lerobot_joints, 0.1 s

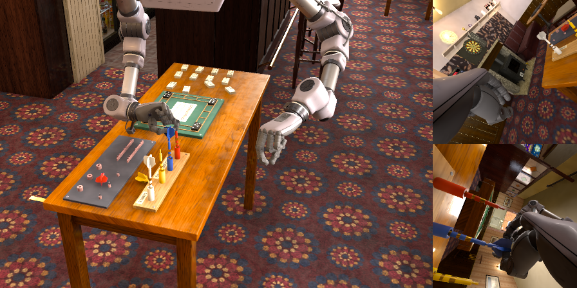R joints -40 -2 83 -81 80 -31, 154 -16 156, 76 63 -18, -58 78 24, 0, tips 12 34 107, 21 53 109, 5 45 63, -12 43 56, -28 40 51. L joints -34 46 104 -76 25 83, 350 301 213, 43 -6 -90, -55 78 -31, 12, tips 15 -33 124, 22 -61 125, 5 -60 125, -11 -40 66, -27 -38 59. Torso joints 657. Base. Camera 1472 305 940, -85 -11 -52, -15 99 2
{"right_j1.pos": -40.3, "right_j2.pos": -2.0, "right_j3.pos": 82.5, "right_j4.pos": -81.0, "right_j5.pos": 79.9, "right_j6.pos": -31.4, "right_grip.pos": 0, "right_thumb_x.pos": 11.9, "right_thumb_y.pos": 34.0, "right_thumb_z.pos": 107.2, "right_index_x.pos": 21.4, "right_index_y.pos": 53.1, "right_index_z.pos": 109.3, "right_middle_x.pos": 5.0, "right_middle_y.pos": 45.2, "right_middle_z.pos": 62.9, "right_ring_x.pos": -11.8, "right_ring_y.pos": 43.1, "right_ring_z.pos": 55.5, "right_little_x.pos": -27.8, "right_little_y.pos": 40.4, "right_little_z.pos": 50.9, "left_j1.pos": -33.7, "left_j2.pos": 45.5, "left_j3.pos": 104.2, "left_j4.pos": -76.5, "left_j5.pos": 25.3, "left_j6.pos": 83.4, "left_grip.pos": 13, "left_thumb_x.pos": 14.9, "left_thumb_y.pos": -33.4, "left_thumb_z.pos": 124.1, "left_index_x.pos": 21.7, "left_index_y.pos": -60.8, "left_index_z.pos": 125.5, "left_middle_x.pos": 5.0, "left_middle_y.pos": -60.5, "left_middle_z.pos": 125.2, "left_ring_x.pos": -11.3, "left_ring_y.pos": -40.1, "left_ring_z.pos": 65.8, "left_little_x.pos": -27.1, "left_little_y.pos": -37.6, "left_little_z.pos": 59.2, "t1.pos": 656.9, "forward.pos": 0.0, "left.pos": 0.0, "turn_left.pos": 0.0}

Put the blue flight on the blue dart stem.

{"right_j1.pos": -39.8, "right_j2.pos": -2.1, "right_j3.pos": 81.6, "right_j4.pos": -81.1, "right_j5.pos": 79.8, "right_j6.pos": -31.8, "right_grip.pos": 0, "right_thumb_x.pos": 18.2, "right_thumb_y.pos": 45.9, "right_thumb_z.pos": 102.3, "right_index_x.pos": 20.4, "right_index_y.pos": 42.2, "right_index_z.pos": 103.6, "right_middle_x.pos": 5.0, "right_middle_y.pos": 45.3, "right_middle_z.pos": 63.0, "right_ring_x.pos": -11.6, "right_ring_y.pos": 42.3, "right_ring_z.pos": 56.1, "right_little_x.pos": -27.6, "right_little_y.pos": 40.5, "right_little_z.pos": 50.9, "left_j1.pos": -33.7, "left_j2.pos": 45.7, "left_j3.pos": 104.3, "left_j4.pos": -76.5, "left_j5.pos": 25.2, "left_j6.pos": 83.6, "left_grip.pos": 13, "left_thumb_x.pos": 15.0, "left_thumb_y.pos": -33.2, "left_thumb_z.pos": 124.1, "left_index_x.pos": 21.3, "left_index_y.pos": -60.0, "left_index_z.pos": 125.5, "left_middle_x.pos": 5.0, "left_middle_y.pos": -60.5, "left_middle_z.pos": 125.2, "left_ring_x.pos": -11.5, "left_ring_y.pos": -40.1, "left_ring_z.pos": 65.9, "left_little_x.pos": -27.4, "left_little_y.pos": -38.0, "left_little_z.pos": 59.5, "t1.pos": 656.3, "forward.pos": -0.2, "left.pos": 0.2, "turn_left.pos": 0.0}
